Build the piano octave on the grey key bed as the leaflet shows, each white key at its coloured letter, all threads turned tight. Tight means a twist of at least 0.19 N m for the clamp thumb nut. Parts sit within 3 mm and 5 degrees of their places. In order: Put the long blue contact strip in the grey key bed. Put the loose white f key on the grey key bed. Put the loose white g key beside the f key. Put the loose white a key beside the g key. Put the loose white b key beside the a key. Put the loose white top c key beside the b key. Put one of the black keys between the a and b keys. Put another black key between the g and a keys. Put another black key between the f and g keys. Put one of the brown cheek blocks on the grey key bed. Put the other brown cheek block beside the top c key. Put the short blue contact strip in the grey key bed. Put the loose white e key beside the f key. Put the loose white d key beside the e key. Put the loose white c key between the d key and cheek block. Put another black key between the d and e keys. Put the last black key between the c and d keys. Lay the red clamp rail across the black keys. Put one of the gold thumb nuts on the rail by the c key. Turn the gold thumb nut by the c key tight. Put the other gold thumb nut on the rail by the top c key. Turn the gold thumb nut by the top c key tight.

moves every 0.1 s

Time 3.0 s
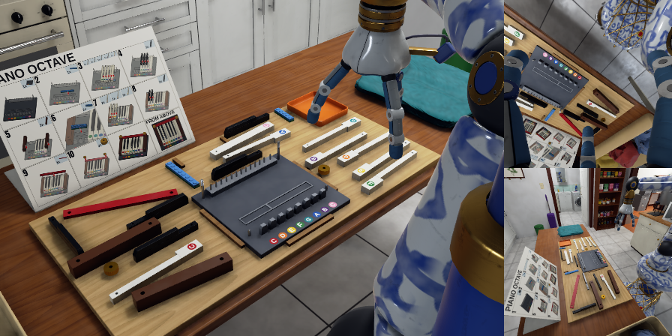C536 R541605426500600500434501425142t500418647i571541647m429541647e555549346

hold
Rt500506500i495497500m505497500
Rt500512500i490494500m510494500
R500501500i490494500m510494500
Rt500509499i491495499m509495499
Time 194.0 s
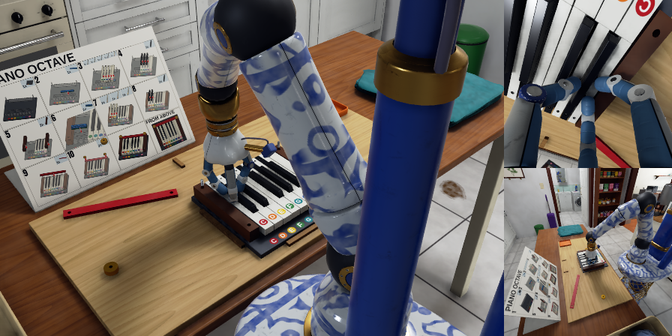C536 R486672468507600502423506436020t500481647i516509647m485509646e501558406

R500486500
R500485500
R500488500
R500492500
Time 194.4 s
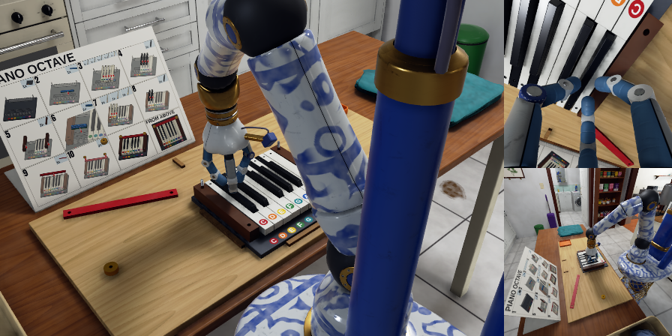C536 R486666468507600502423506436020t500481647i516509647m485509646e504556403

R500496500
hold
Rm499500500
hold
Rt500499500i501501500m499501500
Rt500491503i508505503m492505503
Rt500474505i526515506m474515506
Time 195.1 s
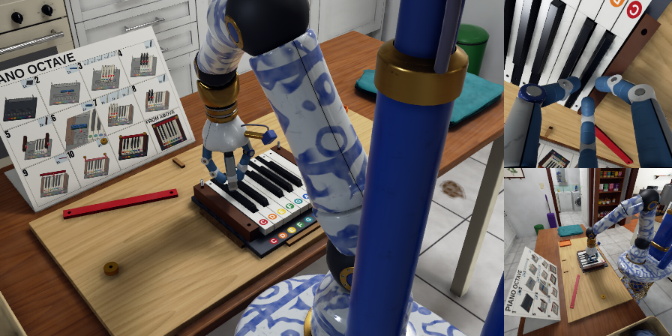C536 R486665468507600502423506436024t500480648i517510647m483510647e504556403

Rt500454503i543525503m460523503
Rt500452499i544526498m456525498
Rt500462495i534520494m466520494
Rt500479495m480512495
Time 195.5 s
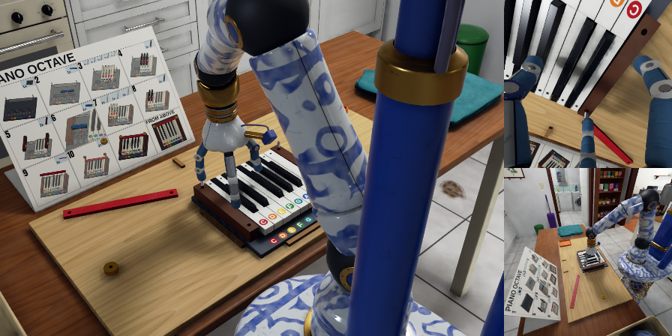C536 R486665468507600502423506436118t500433651i558534651m443533651e504556403

Rt500490497
hold
hold
Rt500505500i498499500m502499500
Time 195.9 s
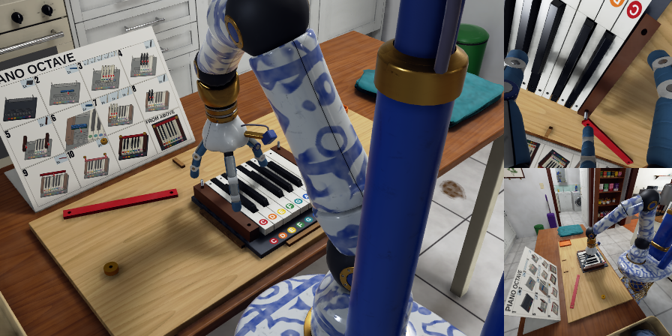C536 R486665468507600502423506436142t500418647i571541647m430541647e504556403

Rt500513500i493496500m507496500
Ri490494500m510494500
Rt500510499i491494499m509494499
Rt500506499i491495499m509495499
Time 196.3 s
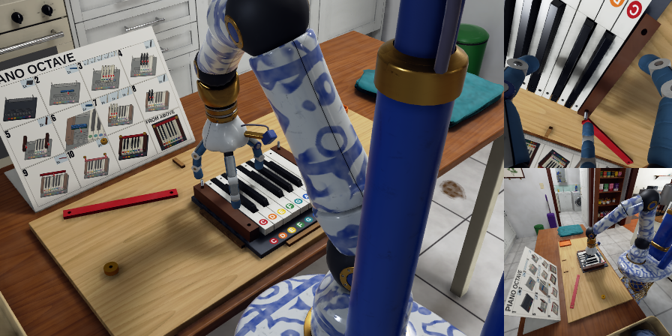C536 R486665468507600502423506436124t500431647i561535647m439535647e504556403

Rt500505500i491495500m509494500
Rt500505500i489494500m511494500
Rt500505500i489494500m511494500
Rt500507500i490494500m510494500
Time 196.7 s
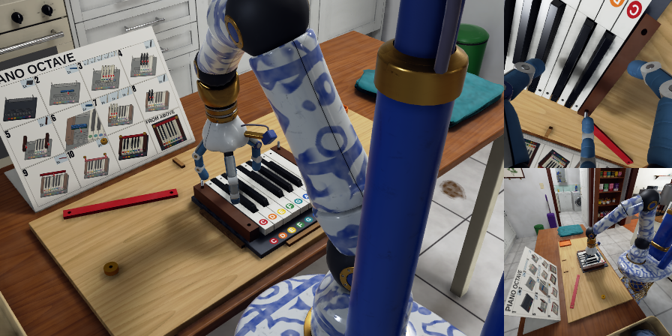C536 R486665468507600502423506436102t500438647i550529647m451528647e504556403

Rt500508500i490494500m510494500
Rt500508500i490494498m511494497
Rt500508500i490494494m510494494
Rt500508500i490494490m510494490
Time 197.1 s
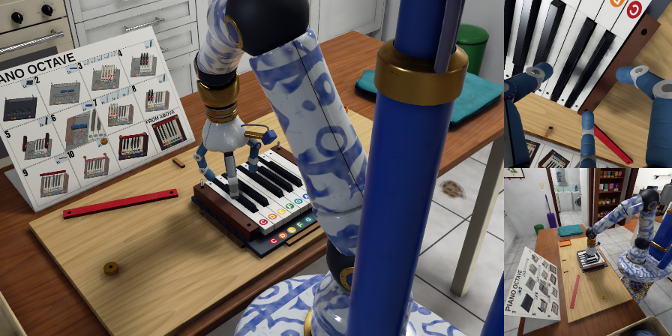C536 R486665468507600502423506436080t500446647i539523646m462522645e504556403

Rt500509500i489493488m511494489
Rt500511495i491495492m509495492
Rt500512491i496498495m503498495
Rt500511488i497499498m502499498
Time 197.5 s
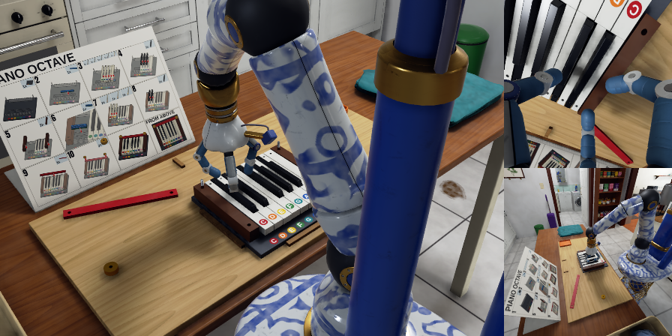C536 R486665468507600502423506436053t500458644i527515634m474515634e504556403

Rt500512490
Rt500506499i496498499m504498499
Rt500497504i499499500m501499500
Rt500498500
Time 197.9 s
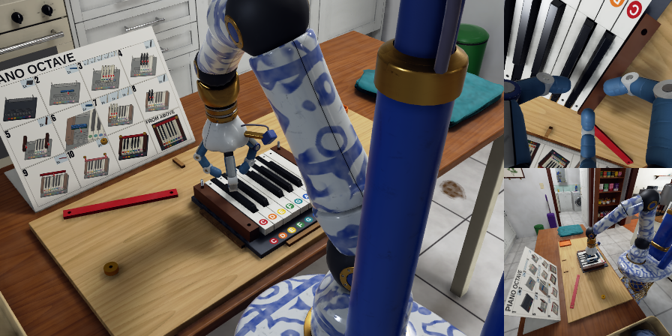C536 R486665468507600502423506436042t500470635i524514632m476514632e504556403

Rt500502496
Rt500505495
Rt500501498i498499499m502499499
Rt500501499i495497498m505497498
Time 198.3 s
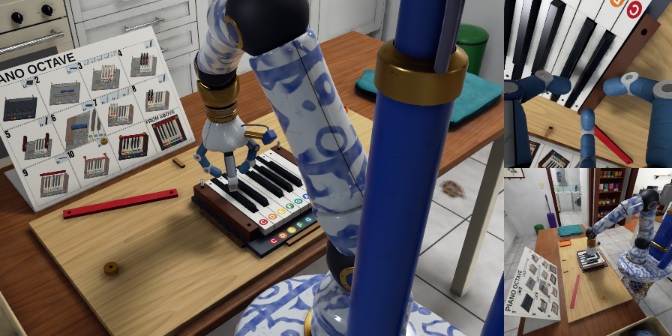C536 R486665468507600502423506436041t500470633i524514632m476514632e504556403

Rt500501499i501500500m500501500
Rt500502500i502501501m498501501
hold
hold
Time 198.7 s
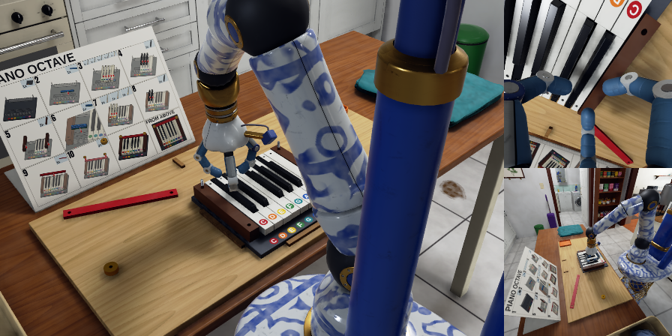C536 R486665468507600502423506436040t500471633i524514632m476514632e504556403

R495498500500504500500
R490497501500509500500
R483497502501516501500
R476498503501523501500
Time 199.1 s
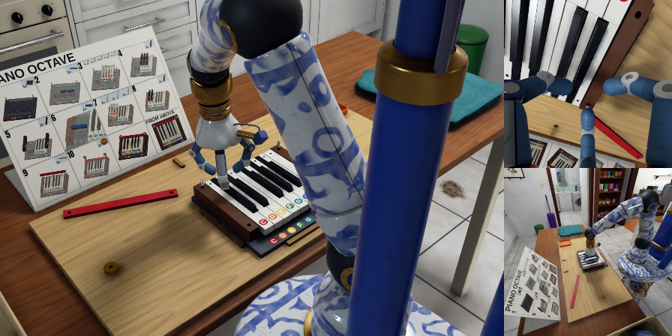C536 R482664468507600501415506448041t500472633i524514633m475514633e502557403

R468500503501530501500
R461501503502536502500e472516497
R456501503502541502500e469520495
R453501504502544503500e468523497
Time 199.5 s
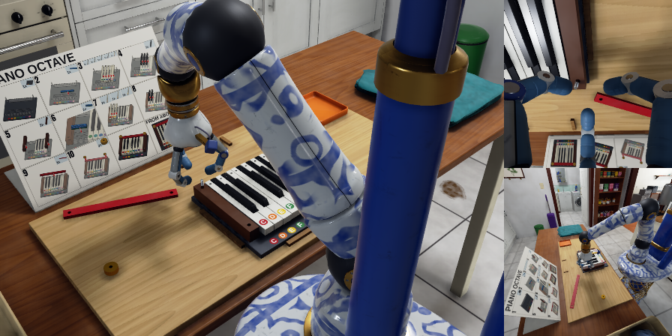C536 R466664470506600500400506499041t500472633i524514633m475514633e490565403

R452503505502545503500e468526499
R452506504501545503500e470529501
R453509504501545502500e471531503
R453513504501544502500e473533504
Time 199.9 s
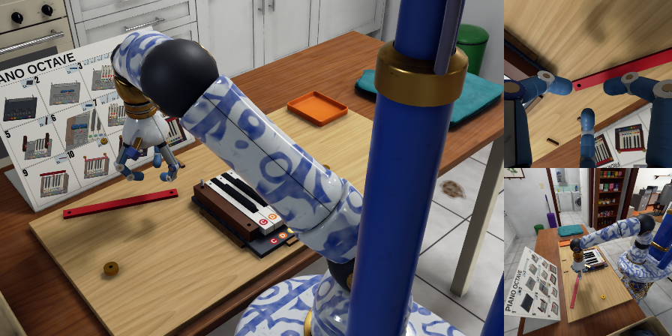C536 R444667473504600500423503563041t500472633i524514633m475514633e476578403

R458518504501539503500e477533506
R465522504500534503500
R476523503500524502500
R485524502500515502500
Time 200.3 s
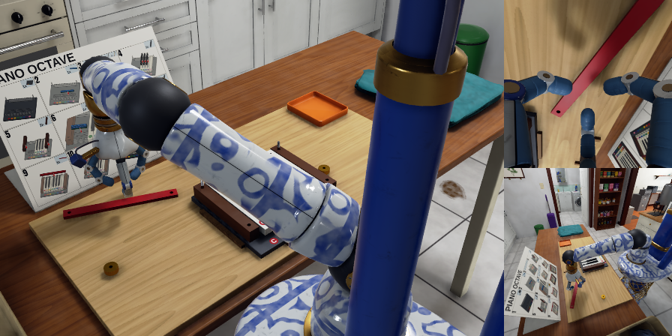C536 R429676474502600499463502593041t500472633i524514633m475514633e467592407

R492519501501508502500
R497513501501503501500
R500507501
hold
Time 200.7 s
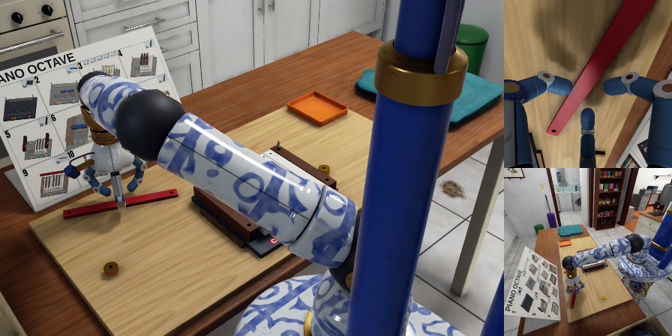C536 R427682474501600499470501595041t500472633i524514633m475514633e466595408

hold
hold
R500504500
R501509500
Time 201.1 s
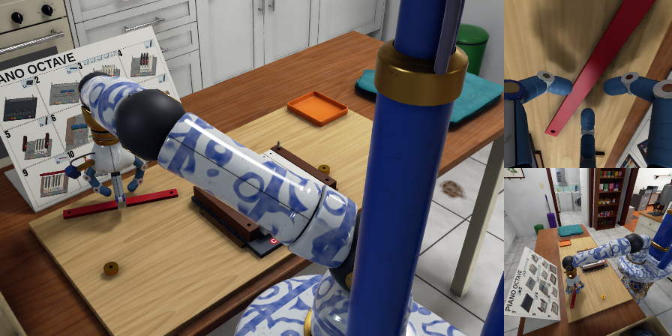C536 R427683475500600500470500595041t500472633i524514633m475514633e465596408

R501509500
R500507500
R500505500
R500504500
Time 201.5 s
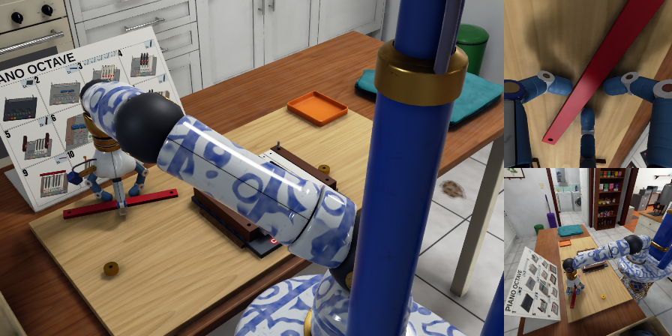C536 R427686475500600500470501595041t500472633i524514633m475514633e465597408

hold
hold
Rt500503500i498499500m502499500
Rt500506500i496498500m504498500
hold
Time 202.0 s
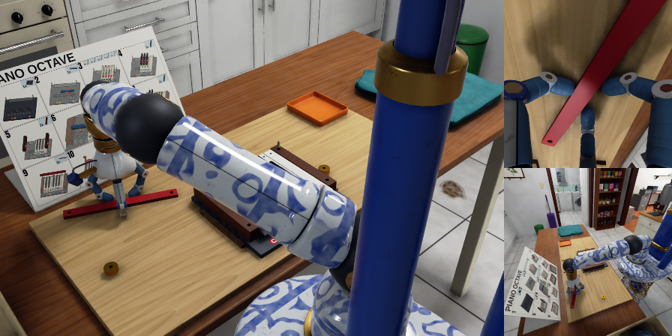C536 R427687475500600500470500595037t500474633i523513632m477513632e465597408

Rt500501500i496498500m504498500
Rt500498500i496498500m504498500
Rt500500499i498499499m502499499
Rt500503498i496498497m504498497
Rt500504498i496497497m504498497
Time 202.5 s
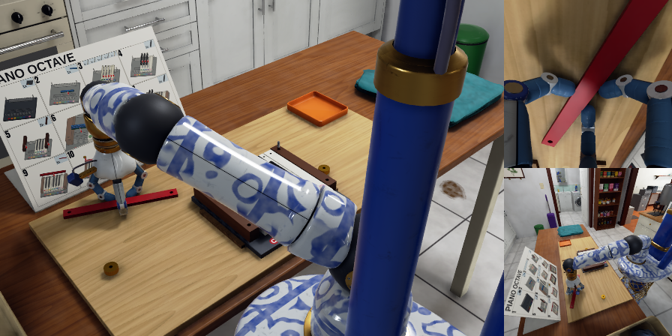C536 R427687475500600500470501595029t500476632i518511631m482511631e465597408

Rt500505498i496497498m504497498
hold
Ri497497499m503497499
hold
hold
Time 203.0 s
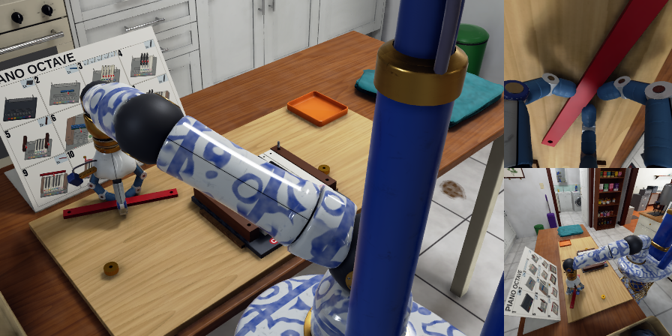C536 R427687475500600500470500595026t500477632i516511631m484511631e465597408

R501496500
R502490500
R506483501
R511478504500498501500
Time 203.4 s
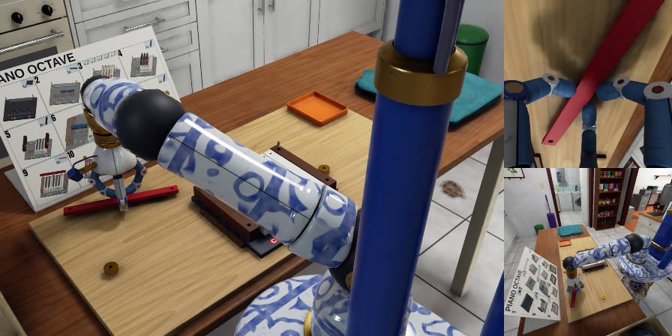C536 R428683475500600500470500595025t500477632i515511631m485511631e466595408

R521475508500496501500e509482498
R532475511500494500500
R542478513501492500500
R549483516501491500500
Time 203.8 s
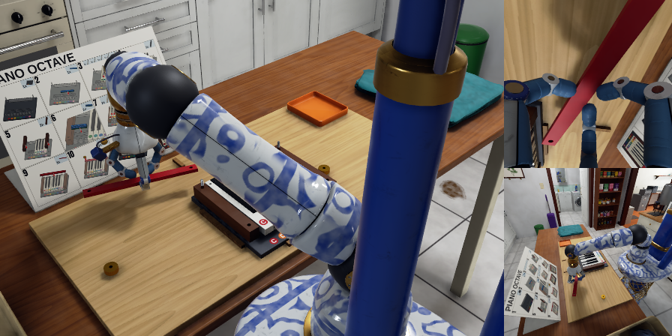C536 R438674478499600500463499593025t500477632i515511631m485511631e472585407

R552487518501490500500
R553491518501490500500e519482509
R553494518501490500500e518485510
R552495518501491500500e519486513
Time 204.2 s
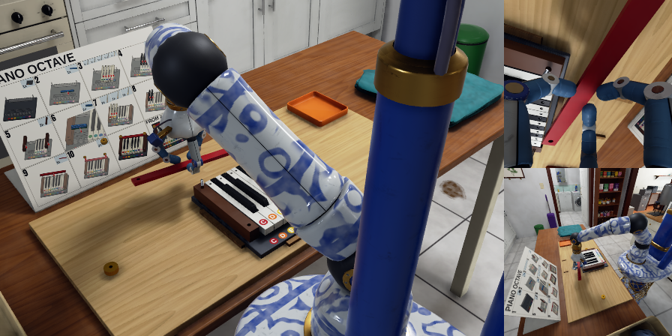C536 R464669486497600502447497585025t500477632i515511631m485511631e481575411

R549497517501491500500e518488514
R544499514501492500500
R536499512501493499500
R528500510501495499500
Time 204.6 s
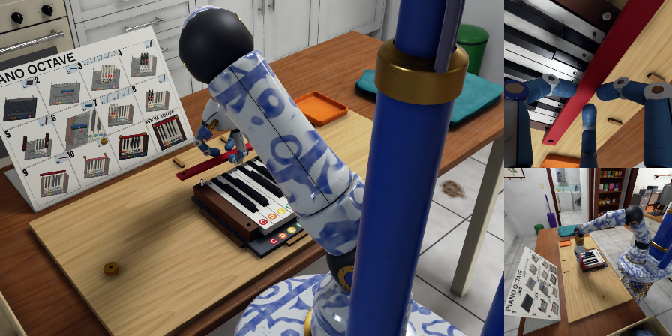C536 R482668492496600503438495579025t500477632i515511631m485511631e489571416

R519502506500497500500
R513502504500498500500
R506501502
hold
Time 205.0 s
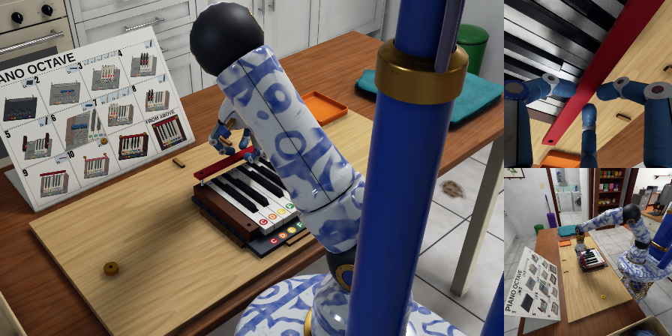C536 R490669494496600503435495576025t500477632i515511631m485511631e492570419

hold
hold
hold
R500500500
R500502500
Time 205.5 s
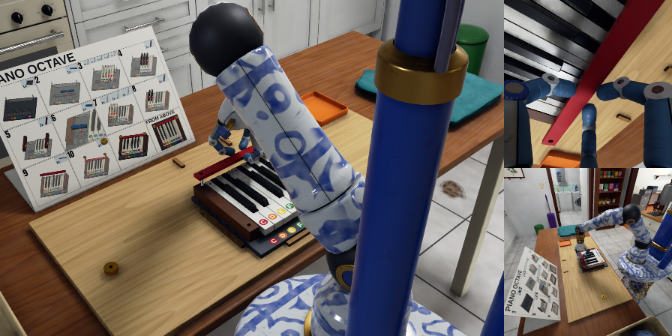C536 R490669494497600503435495576025t500477632i515511631m485511631e491570418

R500503501
R500504500
R500505500
R500505500
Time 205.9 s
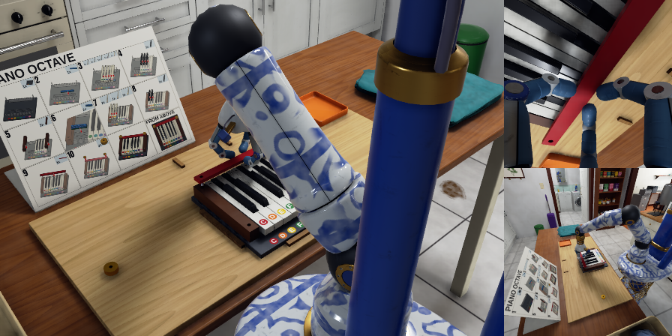C536 R490671494497600503435495576025t500477632i515511631m485511631e491571419

R500504500
R500504500
R500505500
R500505500
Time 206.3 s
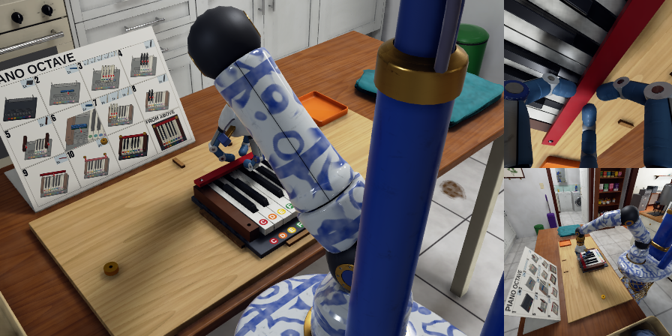C536 R490673494497600503435495576025t500477632i515511631m485511631e491572420

R501505500
hold
R500501500
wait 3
Rt500503498i500498499m500498499
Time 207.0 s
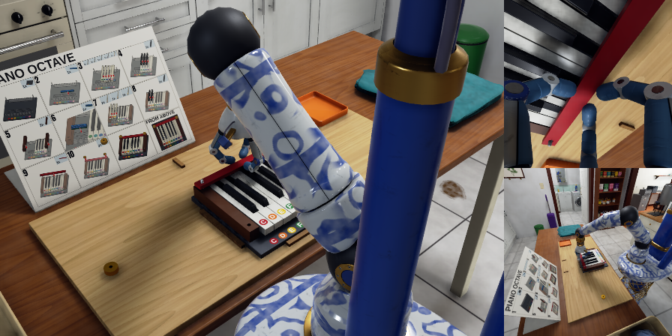C536 R490675494497600503435495576025t500477632i515511631m485511631e490573421

Rt500499500i504501501m496501501
Rt500497500i508503501m492503501
Rt500496501i508503502m492503502
hold
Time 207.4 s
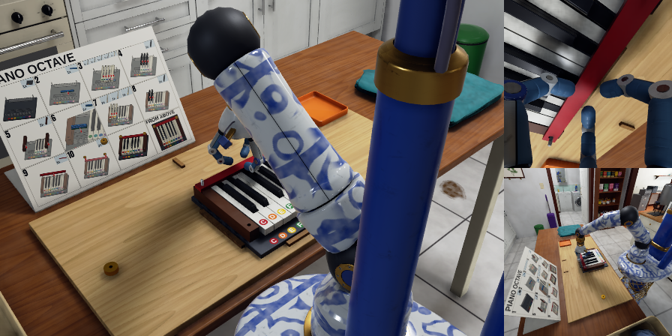C536 R490675494497600503435495576034t500474632i521513632m479513632e490572421

hold
Ri501500500
hold
Rt500499500
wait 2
R499500500
Rt500499501
R500500500
hold
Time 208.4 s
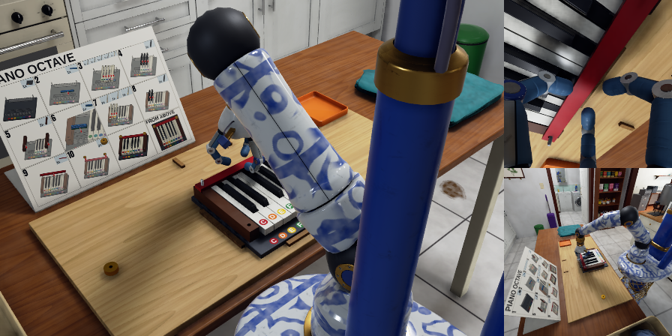C536 R490674494497600503435495576039t500473632i524513633m477514633e490573421

hold
R500494500500499501500
R498489497500498501500
R491488488500493500500e500493486
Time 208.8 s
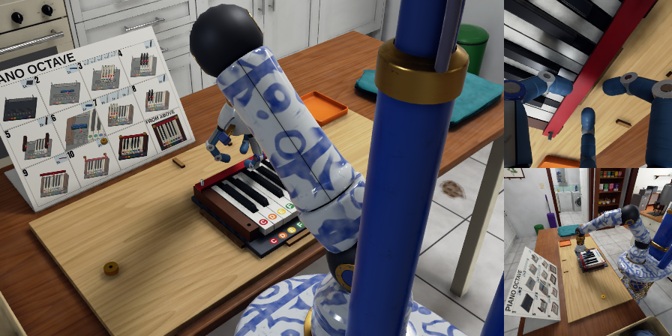C536 R489672494496600503434495575039t500472633i524513633m477514633e491571420

R483490478500486499500t500503500i497499500m502498500
R475494468501480498500t500502499i497499499m503498499
R470497462500476498500t500504498i495497497m505497497
R465498456500472499500t500500499i499499500m501500500
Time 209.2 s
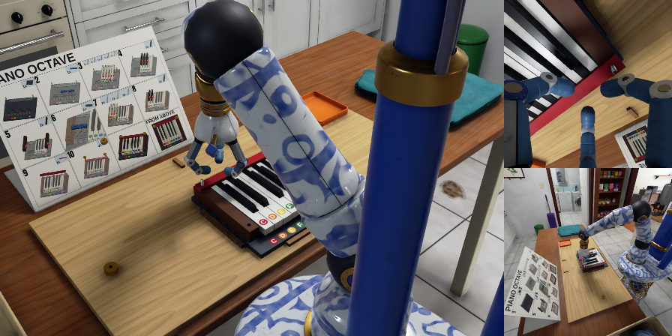C536 R477669479497600503412496548032t500475632i520512631m480512631e491566409

R463499453500470499500t500502499i497498499m503499499e502489472
R462500450500469498500t500500501i501501502m499501502e500492472
R461500451499469498500t500501500i499499500m502499500e501494476
R462500452499469499500t500500501i502501501m499500501e501495480
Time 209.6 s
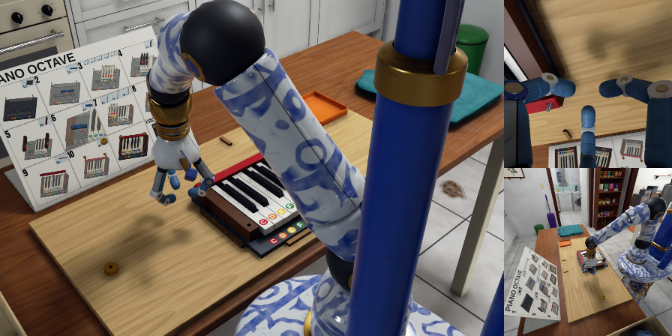C536 R459669458498600502400498502031t500476632i520511632m480512632e492562397

R463501452499469499500m499500500e500497481
R462503451499469499500e497500483
R462505452499470499500
R466508456499472499500
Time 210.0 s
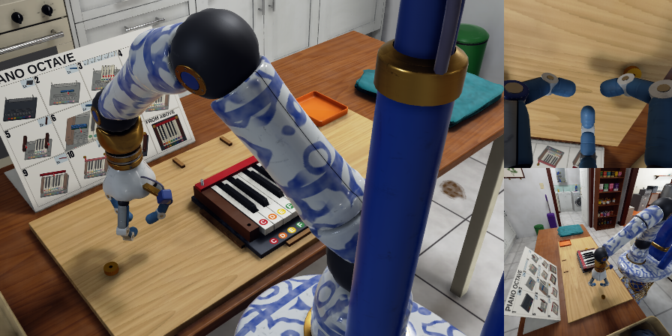C536 R442671437500600501410500457032t500476633i521512632m479512632e490562389

R471512462499476500500
R477516471499482500500
R484518480499488500500
R491516489499493501500
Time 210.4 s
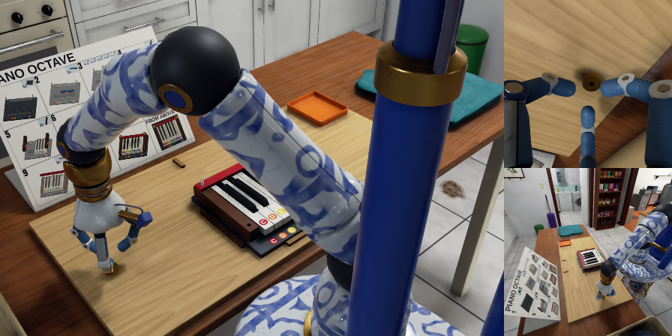C536 R432678425501600500423500436033t500476633i521512632m479512632e485565387

R497512495500497501500
R500506499
R500502500
hold
hold
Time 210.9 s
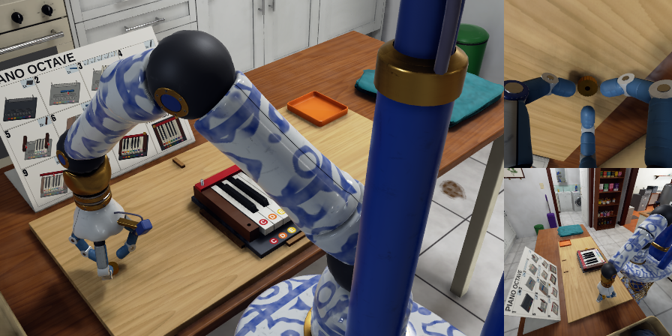C536 R432681425500600500424500435033t500476633i521512632m479512632e483567387

R500505500
R500510500
R500511500e492506499
R500510500e493506499
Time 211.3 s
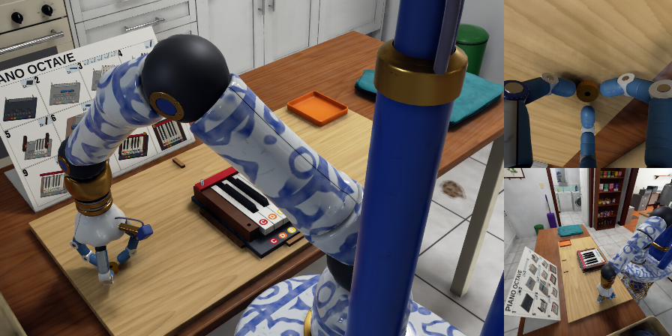C536 R432684425500600500424500435033t500476633i521512632m479512632e481568387

R500508500
R500505501
hold
hold
